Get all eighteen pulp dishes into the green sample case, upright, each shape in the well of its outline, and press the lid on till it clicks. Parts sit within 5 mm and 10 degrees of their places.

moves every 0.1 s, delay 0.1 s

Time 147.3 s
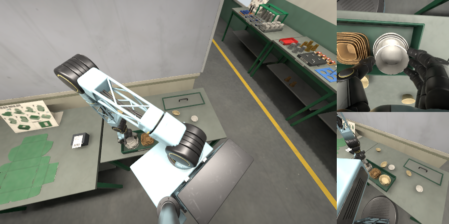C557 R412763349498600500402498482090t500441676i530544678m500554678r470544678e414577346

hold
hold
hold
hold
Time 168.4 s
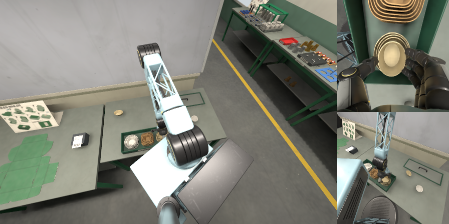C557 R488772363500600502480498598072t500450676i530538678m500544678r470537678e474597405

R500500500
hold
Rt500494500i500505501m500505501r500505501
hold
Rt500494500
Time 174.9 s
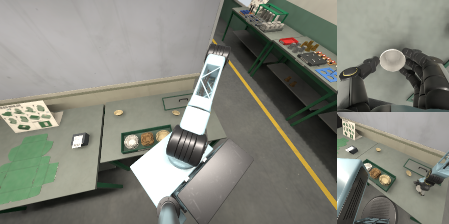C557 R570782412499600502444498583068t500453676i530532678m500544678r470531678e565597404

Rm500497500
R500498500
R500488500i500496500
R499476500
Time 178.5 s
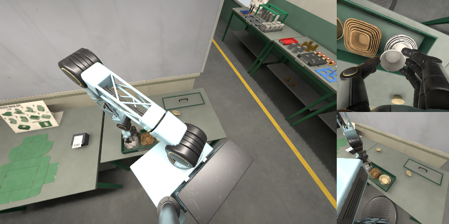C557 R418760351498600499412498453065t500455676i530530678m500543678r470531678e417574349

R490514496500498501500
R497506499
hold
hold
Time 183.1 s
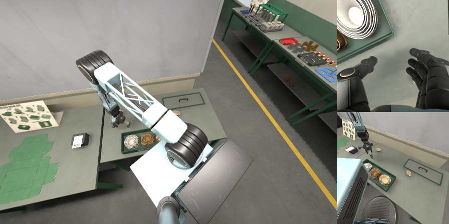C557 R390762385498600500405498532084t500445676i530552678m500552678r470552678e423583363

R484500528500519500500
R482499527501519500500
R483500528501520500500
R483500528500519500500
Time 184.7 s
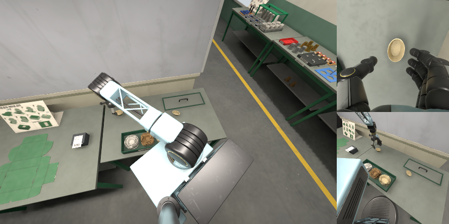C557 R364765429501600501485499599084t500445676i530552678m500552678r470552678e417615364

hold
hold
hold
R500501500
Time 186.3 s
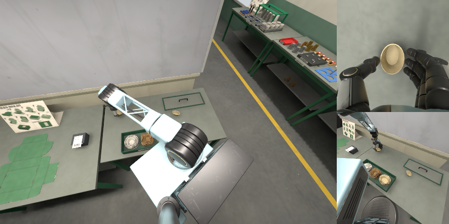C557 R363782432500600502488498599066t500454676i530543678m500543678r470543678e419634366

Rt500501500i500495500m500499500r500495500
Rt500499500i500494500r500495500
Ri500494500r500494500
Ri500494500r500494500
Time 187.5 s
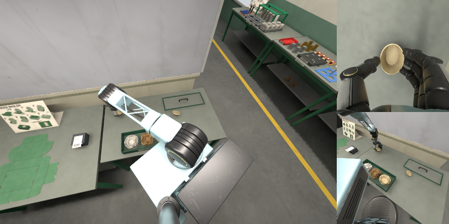C557 R363782432500600502488498599061t500455676i530533678m500540678r470531678e419634366

Ri500495499
R500498500
R500489500
R500476500
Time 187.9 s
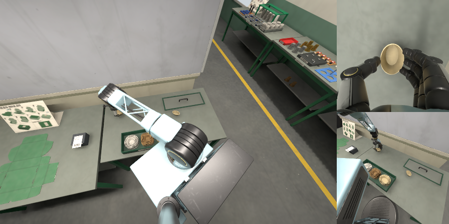C557 R363781432500600502488498599061t500456676i530533678m500539678r470531678e419634366

R502462499
R506455496
R518456490e498440493
R531464483e500440492
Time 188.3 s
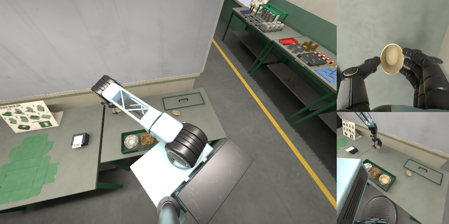C557 R364766431499600503488497599061t500456676i530533678m500539678r470531678e418619365

R542477477
R548489474
R552498473499499499500
R552500472
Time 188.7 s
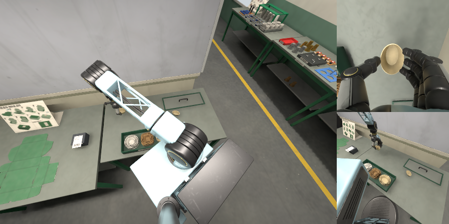C557 R381758422499600503488497599061t500456676i530533678m500539678r470531678e419596364

R552500472
R552500471499499500500
R552500472
R552500472499499499500
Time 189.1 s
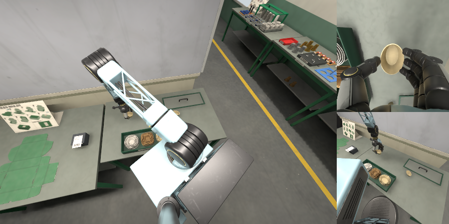C557 R403758410499600503486497599060t500456676i530532678m500539678r470531678e426584367

R551501472500499499500
R551501472
R552500472499499499500
R552499473
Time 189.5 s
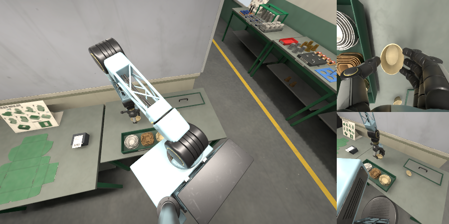C557 R424758399499600503485496599060t500456676i530532678m500539678r470531678e435576373

R551500472499499500500
R551501472
R552500472499499500500
R552500472
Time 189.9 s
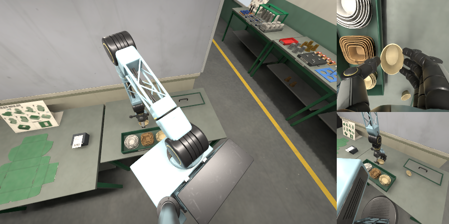C557 R444758387499600503484497599060t500456676i530532678m500539678r470531678e447573382

R552500472
R551501472499499499500
R552501472
R551501472500499500500
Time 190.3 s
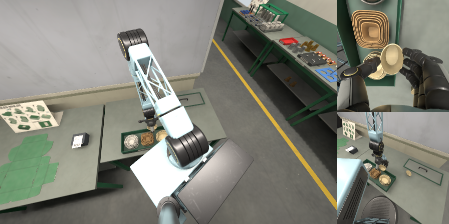C557 R465758375500600502482498598060t500456676i530532678m500539678r470531678e460574391

R549503473
R545507476
R533514482
R521519488
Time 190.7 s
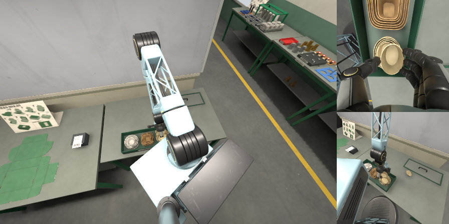C557 R484760365499600502482498598060t500456676i530532678m500539678r470531678e473580400

R509514495
R503506499500499499500
hold
hold
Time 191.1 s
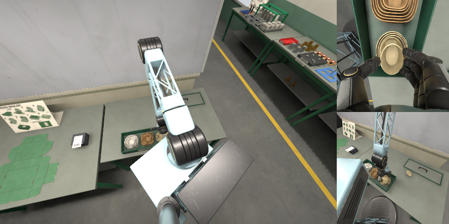C557 R488765363500600502481498598060t500456676i530532678m500539678r470531678e476588404

hold
hold
R500507500500500501500
R499514499500499501500
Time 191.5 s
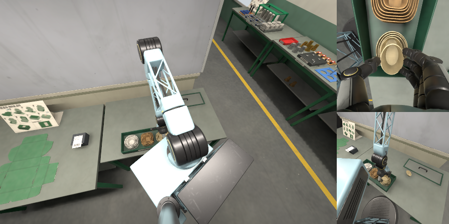C557 R488765363500600502481498598060t500456676i530532678m500539678r470531678e475588404

R499517499
R499514500
R499510500
R500507500
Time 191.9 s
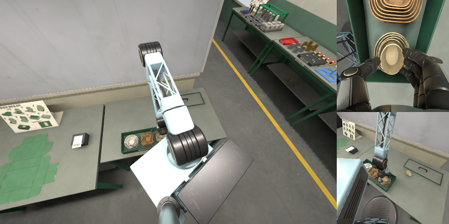C557 R488771363499600502480498598060t500456676i530532678m500539678r470531678e476595405

R500504500
hold
hold
hold
Rt500494500i500505501m500505501r500505501
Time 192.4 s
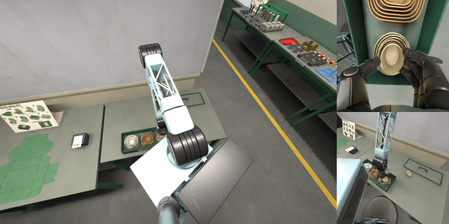C557 R488772363499600502480498598060t500456676i530532678m500539678r470531678e475597406

hold
Rt500494500
Rt500494500i500505501m500505500r500505501
Rt500494500m500504500
Rt500493500i500504500m500504500r500504500
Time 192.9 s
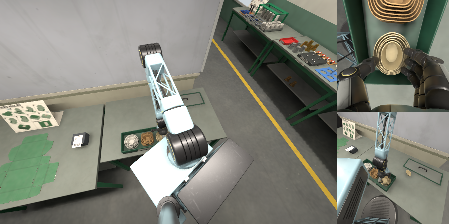C557 R488772363499600502480498598071t500450676i530537679m500544679r470536679e475597406

Rt500493500m500504500r500503500
Rt500494500i500502500m500504500r500503500
Ri500503500r500503500
Rt500497500m500503500r500503500
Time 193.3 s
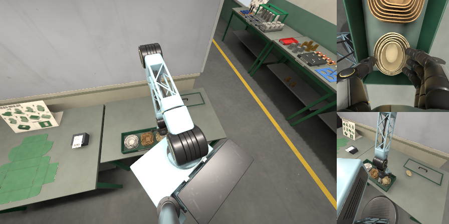C557 R488772363499600502480498598083t500443676i530541680m500549679r470540679e475597406

Rm500503500r500503500
Ri500503499r500503499
R501498500t500503500i500503498m500498499r500504499
R502486503t500506500m500496499
R505475509t500510500m500495499
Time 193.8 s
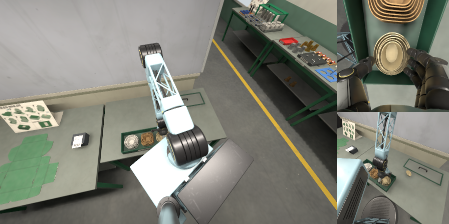C557 R488772363499600502480498598087t500441676i530545678m500551678r470545678e476597406

R512473524500504500500t500501500m500499500r500500499
R520481539500509500500t500503500i500498500m500498500r500498500
R526490551500512500500t500502500i500501500m500498500r500501500
R528496554499513500500t500505500r500501500
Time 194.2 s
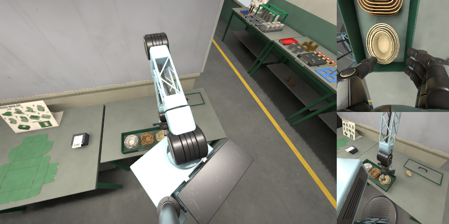C557 R494762374499600503488497599079t500446676i530545678m500548678r470545678e484584405

R528499554499513500500t500505500i500501500
R527500554500513500500t500502500i500499500m500499500r500499500
R527500554501512500500t500501500i500500501r500501500
R527500554501512500500t500502500r500501500
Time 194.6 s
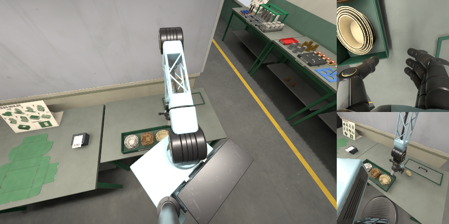C557 R505762396500600502506498600073t500450676i530546678m500546678r470546678e502578407

R527499554500512500500i500501500r500501500
R527500553500512500500
R525503551501512500500t500501500
R523508546501511500500
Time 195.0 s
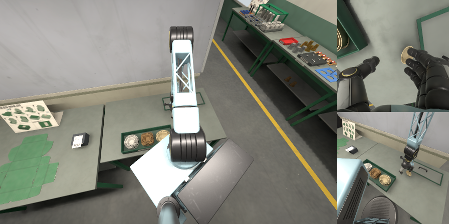C557 R516762418500600502523498597071t500451676i530546678m500546678r470546678e515577408

R517514534500508500500
R511518521500504500500
R505513509
hold
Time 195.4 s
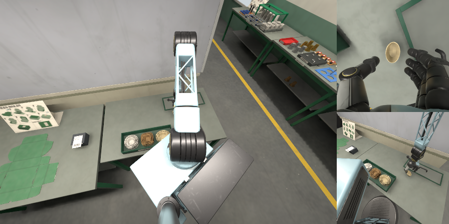C557 R522768430500600501532499595071t500452676i530546678m500546678r470546678e520583410

hold
hold
hold
R500512501501502499500t500502500i500498500m500498500r500498500
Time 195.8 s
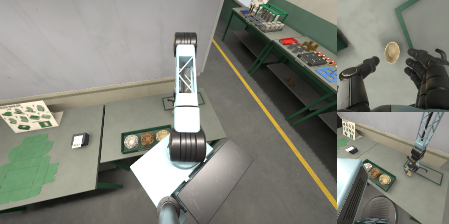C557 R522769430500600502532498595071t500452676i530546678m500546678r470546678e521585410

R500523500501503499500t500505500i500495500m500495500r500495500
R500528500500503499500
R500524500500502500500t500505500i500495500m500495500r500495500
R500519500t500505500i500495500m500495500r500495500
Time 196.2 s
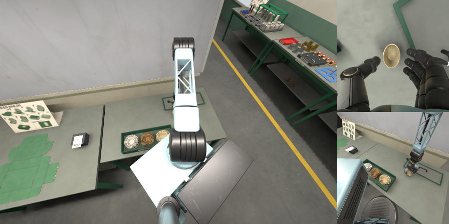C557 R522777431501600502535498593064t500455676i530543678m500542678r470542678e519592412

R500514499t500505500i500495500m500495500r500495500
R500507500t500505500i500495500m500495500r500495500
Rt500505500i500495500m500495500r500495500
Rt500505500i500495500m500495500r500495500
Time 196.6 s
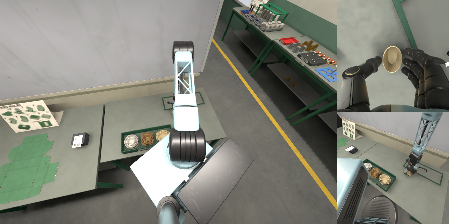C557 R522782431501600502536497593054t500460676i530537678m500537678r470537678e520598413

Rt500501500i500495500m500499500r500495500
Ri500495500r500495500
Ri500495500r500495500
Ri500495500r500495500
